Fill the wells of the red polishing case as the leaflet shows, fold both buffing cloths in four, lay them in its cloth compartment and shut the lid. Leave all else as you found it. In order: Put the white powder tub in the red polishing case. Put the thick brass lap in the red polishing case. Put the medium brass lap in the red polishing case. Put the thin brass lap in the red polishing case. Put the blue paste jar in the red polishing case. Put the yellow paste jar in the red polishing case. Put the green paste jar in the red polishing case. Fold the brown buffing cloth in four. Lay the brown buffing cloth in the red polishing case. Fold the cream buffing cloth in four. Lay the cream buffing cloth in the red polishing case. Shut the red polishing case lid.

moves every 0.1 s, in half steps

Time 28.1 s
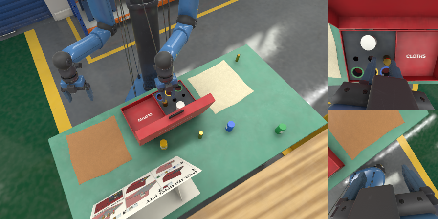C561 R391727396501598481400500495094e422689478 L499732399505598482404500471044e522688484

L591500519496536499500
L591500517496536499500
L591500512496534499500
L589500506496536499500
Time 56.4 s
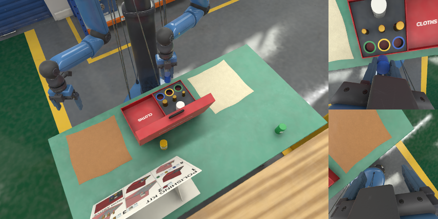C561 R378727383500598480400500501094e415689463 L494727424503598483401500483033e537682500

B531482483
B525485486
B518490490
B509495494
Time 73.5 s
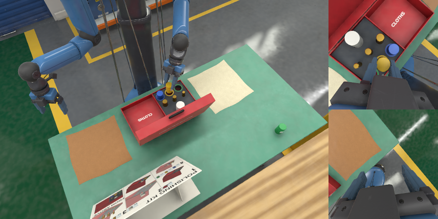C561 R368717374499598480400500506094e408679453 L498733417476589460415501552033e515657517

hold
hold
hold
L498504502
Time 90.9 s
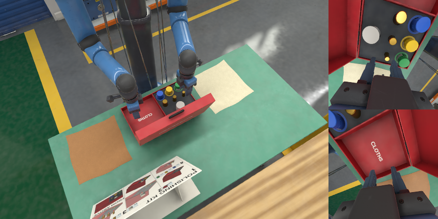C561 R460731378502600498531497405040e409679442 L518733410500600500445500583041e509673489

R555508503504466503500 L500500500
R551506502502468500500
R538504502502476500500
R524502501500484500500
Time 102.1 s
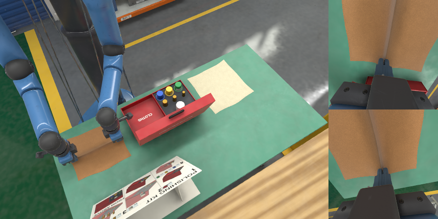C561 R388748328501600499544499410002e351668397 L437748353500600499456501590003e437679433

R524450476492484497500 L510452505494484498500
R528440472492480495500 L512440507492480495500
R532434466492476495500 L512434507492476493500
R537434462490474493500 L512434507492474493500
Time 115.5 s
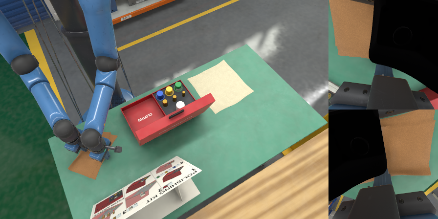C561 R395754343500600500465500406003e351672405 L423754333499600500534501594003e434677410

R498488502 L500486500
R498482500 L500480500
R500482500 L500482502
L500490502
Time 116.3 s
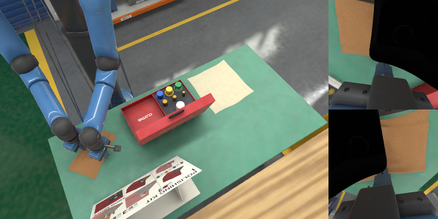C561 R395750343500600500465500406003e350672407 L423750333499600500534500594003e435677411

L500498500
R500492500 L500490500
R500476500498500502500 L500476500498502500500
R498460500494500504500 L502460500494502502500
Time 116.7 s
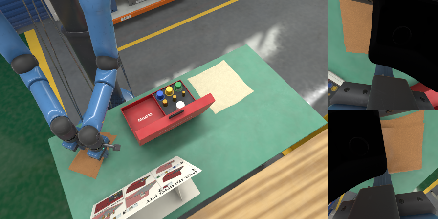C561 R395747343499600499465498406003e350673407 L423747333499600499535502594003e435677412

R498450502492500503500 L502448500492500503500
R498444500490500503500 L500444502492498503500
R496440498490498505500 L496442500490498503500
R490442495490494505500 L494442500488496503500
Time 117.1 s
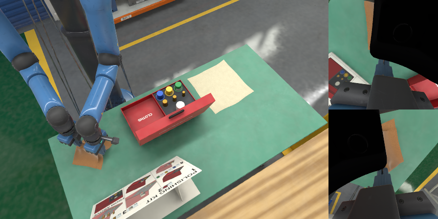C561 R394734343496599490467490406003e348674412 L423734333497599491534510594003e436678417

R487442491486492505500 L490442499486492503500
R479440489484488505500 L484440501484486505500
R471436484481482507500 L478436502479482507500
R467436480478480506500 L474436502478480506500
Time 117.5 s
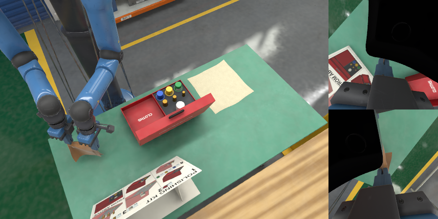C561 R389720339494597477478476405003e345676416 L419720333495597476522525594003e436679423

R467440480476480506500 L472438502478480504500
R469446480478480504500 L472444502480480505500
R471452480482480503500 L474452500480482503500
R477462484486484503500 L480464499484486501500
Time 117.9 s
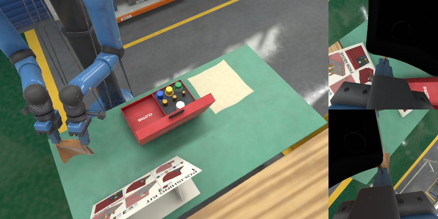C561 R382708335497592461493461408003e340677420 L413708333497592460508540591003e437679429

R485472489488490501500 L486474499490490501500
R492486493 L494484500494494502500
R498494498498498500500 L498494500
hold
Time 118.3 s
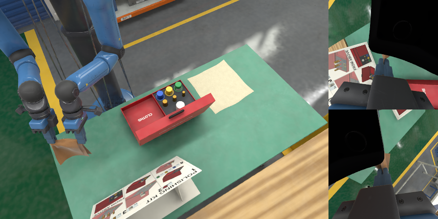C561 R381705334498590457496457410003e339678422 L411705333498590457504543590003e437679430

R500500500
hold
B499500503
B497502512
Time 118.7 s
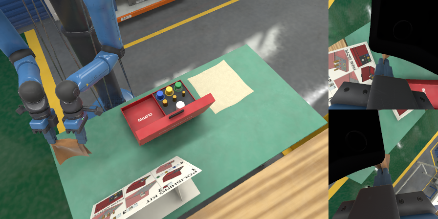C561 R382706334499590457497457410003e339678422 L412705334498590457504543590003e437679430

B494505525
B490509538
B486511550
R505498505498500502500 B483513560
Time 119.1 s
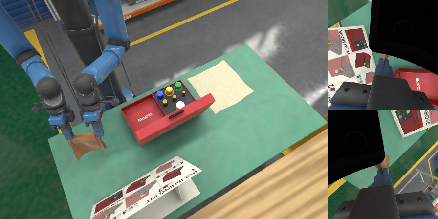C561 R401706339504590457509457410003e346678421 L432706343504590457492543590003e443679440

B482514567
B481514571
L498498501 B480514572
B480514571
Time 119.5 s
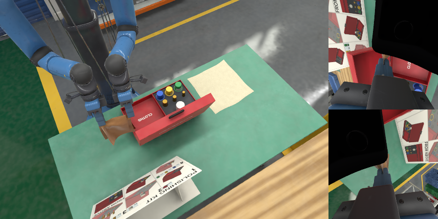C561 R432706355513590459528457414003e360678422 L461705365513590459473543586003e451679462

B482513566
B484512559
B487511550
B491508538
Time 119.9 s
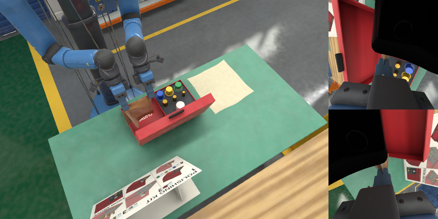C561 R453705372520590461542456421003e372678426 L480705387520590461458543580003e453679481

B494505524
B497502510
hold
hold
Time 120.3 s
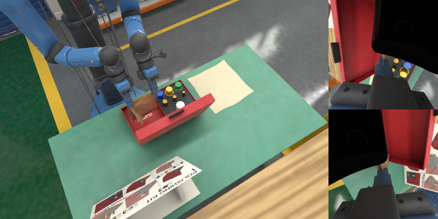C561 R456706374521590462545456422003e374678427 L483705390521590462456543579003e453679486

hold
hold
hold
hold
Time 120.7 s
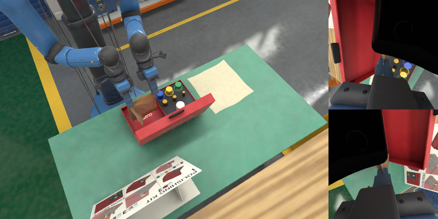C561 R456706374521590462545456422003e374678427 L483705390521590462456543579003e453679485

hold
hold
hold
R507502483 L509502484
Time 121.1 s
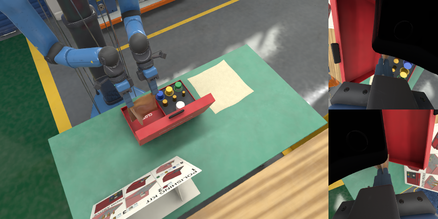C561 R456706374521590462545456422003e374678427 L483705389521590462456543579003e453679485

R517502466498500499500 L519504467498500499500
R528504448497500498500 L528504448497500498500
R534510436497502498500 L533508435497500498500
R535514431497502498500 L536514430497500498500
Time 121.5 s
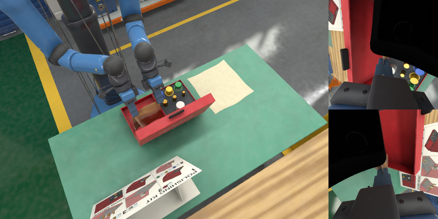C561 R463707362522589460543454422003e380676422 L489707377522589460457545578003e456679476

R531520436497500498500 L534522436495500496500
R521536458497500498500 L523536458
R507548483 L507548483
R493550510 L493550510497500500500
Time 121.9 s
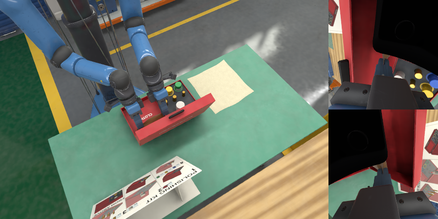C561 R467716354523588459543453423003e385674418 L493716369523588459457547577003e458678469

R483548530498500499500 L483548530
R477542542 L477540542
R473534547 L475534548
R473530547 L474530550
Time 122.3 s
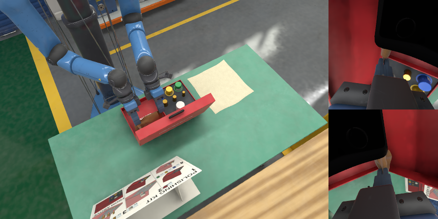C561 R461725363524588458543452423003e378677423 L488725378523588458457548577003e455679479

R473530547498500499500 L472530549498500499500
R474532546 L474532546
R474534546498500499500 L474534546497500498500
R476536544496500499500 L476536544
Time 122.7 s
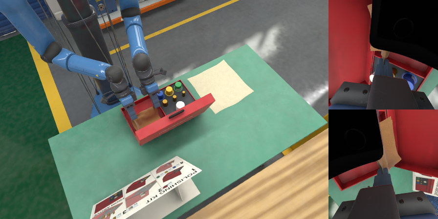C561 R456733373524587457542451424003e369679429 L482732389524587457458550576003e452679491

R477538542494500498500 L477536542497500498500
R476536540495500496500 L478536541495500496500
R477536538497500498500 L480536538494500498500
R480534535497500498500 L483534534494500498500
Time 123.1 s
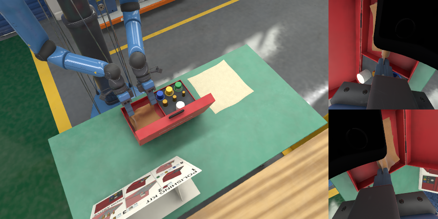C561 R451741382526585454541447426003e361679433 L478740397526585453459553574003e451678502

R483532530495500496500 L482532532495500496500
R486528527495500496500 L484528528497500498500
R489522522496500499519 L489522522497500498519
R492512511 L495512511
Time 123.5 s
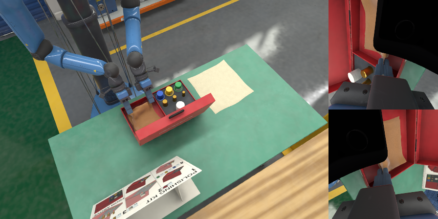C561 R448746387527583451540444428005e356679434 L475746403528583451460556572003e451677508

hold
hold
hold
hold
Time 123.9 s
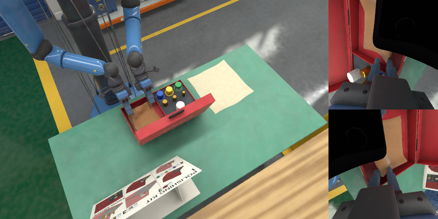C561 R448746387527583451540444428022e356679434 L475746403528583451460556572022e451677508

hold
hold
R502496501 L499496502
R498486506 L495486506
R493472513 L493474513
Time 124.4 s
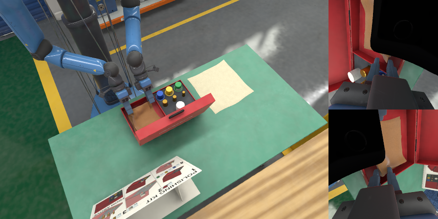C561 R448745388527583451540444428022e355679434 L474745403528583451460556572022e451676509

R489462515503500500500 L493462517502500501500
R488456513506500502500 L494456518505500504500
R487452508511500505500 L499452514511500508500
R486452502516500509500 L505452511516500509500
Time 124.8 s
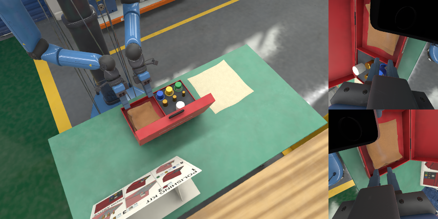C561 R445735391526585455541448425022e352679435 L473735407525586455458552575022e451675513

R490462497515500511500 L508460506514500508500
R494474498510500507500 L506474502511500505500
R498486499505500504500 L503488502508500503500
hold
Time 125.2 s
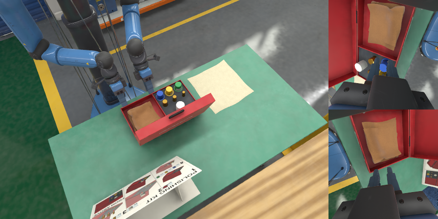C561 R443729390521590462544456421022e354679435 L475729408521590462456543579022e450676510

L500498500
hold
R497500498501500498518 L500500497500500500518
R484500491504504501500 L494500488504504501500
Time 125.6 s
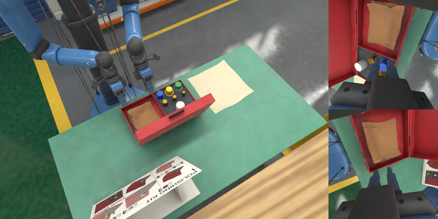C561 R443729390521590462544457421022e354679435 L475729408521590462456543579022e450676509

R470502481509508504500 L486500472508508503500
R449502468515514506500 L478500455514514505500
R433502459521518505500 L472500440520518507500
R425500453523522506500 L468500432524522508500
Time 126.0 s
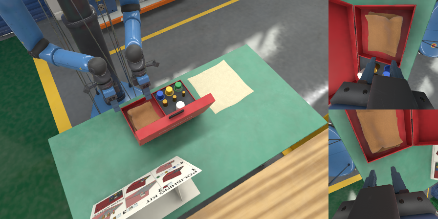C561 R433729384515594471537467413040e352679437 L470729399515594470463533587040e452679496

R421500453523522509500 L467500429526522509500
R421500453526522509500 L467500429526522509500
R421500453526522509500 L466498431524522508500
R427500454523522509500 L468496435523522506500
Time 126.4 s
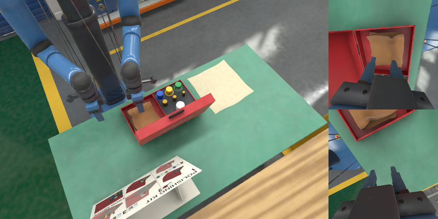C561 R415730373506599488523487403040e356679437 L463729383505599487478514597040e454678470

R433500459519520508500 L473496441520518507500
R450500471515514506500 L479498458515514506500
R467498481509508504500 L487498473509510504500
R484498491505504504500 L494498488
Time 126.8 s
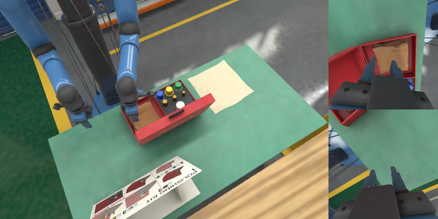C561 R404730366501600500512500401040e359679433 L458729373500600499489501599040e455673454

R496498499500502503500
L502498501500500500500
hold
L500500500
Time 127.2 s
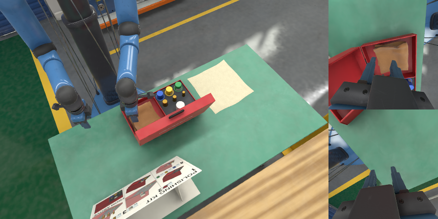C561 R403729366500600500511500401040e360679433 L458729373500600500489500599040e455673453

hold
B501505503
B504513508
B507523513
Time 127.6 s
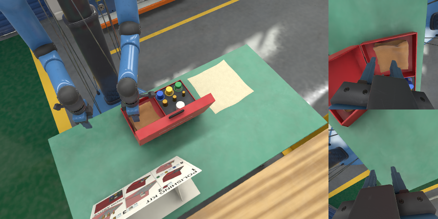C561 R406730367501600500512500401040e363679433 L461729374501600500488500599040e457673454

B509532519
B510540524
B512547528
B514554531
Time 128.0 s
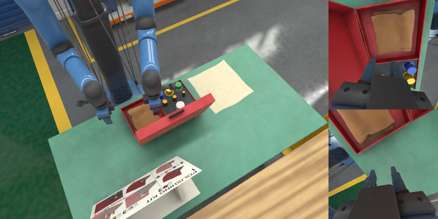C561 R432730372500600500519500402040e383679435 L486729384500600500481500598040e476673463

B515559535
B516562537
B516564538
B516564538
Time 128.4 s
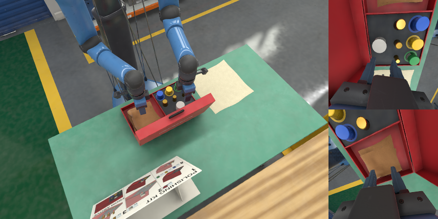C561 R470730385500600500530500405040e415679442 L523729402500600500470500595040e504673480

B516564539
B516562537
B515559535
B514554532
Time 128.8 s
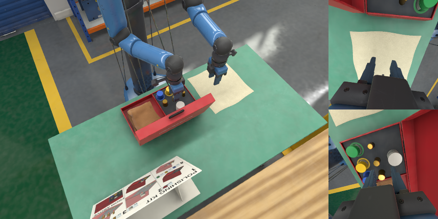C561 R508730403500600500541500409040e446679453 L558729426500600500459500591040e530673501

B513549529
B511542525
B509534521
B507525515
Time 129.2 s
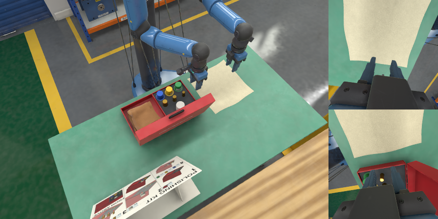C561 R533729417500600500548500412040e467679462 L581729444500600499452500588040e547673517

B505516510
hold
hold
hold
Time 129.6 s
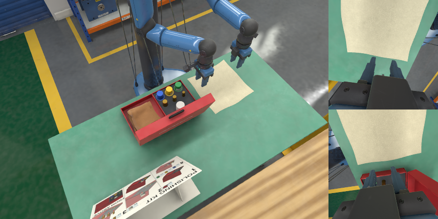C561 R538729420500600500550500413040e471679464 L585729448500600500451500587040e550673520

hold
hold
hold
hold
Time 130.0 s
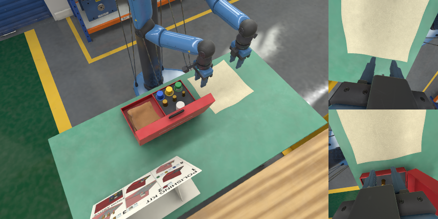C561 R537729420500600500550500413040e471679464 L585729448500600500451500587040e550673520

hold
hold
hold
R506514494 L506514494
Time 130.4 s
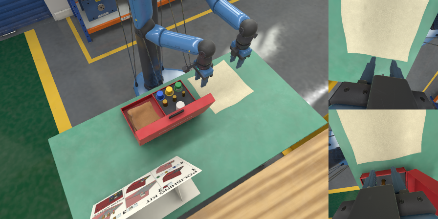C561 R537730420500600500550500413040e471679464 L585729448500600500451500587040e550673520

R516530488 L517530490
R526546482 L527546484
R532558476 L531560477500498500500
R527562479500498500500 L525564480
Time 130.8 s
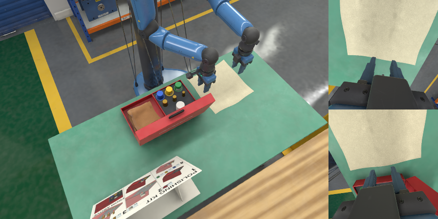C561 R542739416500600500550500413040e476679461 L590739444500600500450500587040e554670515

R519556484 L517558485
R508548493 L508548493
R500538500 L500536500
R499526503 L499526503
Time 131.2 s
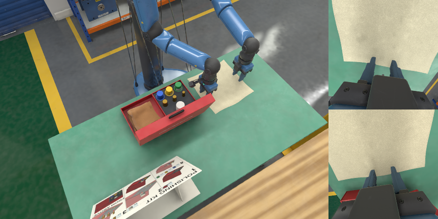C561 R545751414500600500550501414040e480679458 L592750442500600500450500586040e557667510

R501516502 L498518501
R500514500 L500516500
R500514500 L502514499
R500510500 L500508500
